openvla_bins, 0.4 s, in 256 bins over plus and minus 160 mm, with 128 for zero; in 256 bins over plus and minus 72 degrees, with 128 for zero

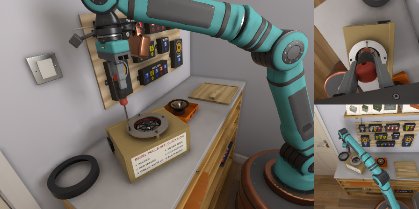R -113 -64 500, 10 88 46, -64 -29 71, 30. Camera 1301, -10 -88 -46

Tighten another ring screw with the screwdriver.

128 123 125 124 93 109 49
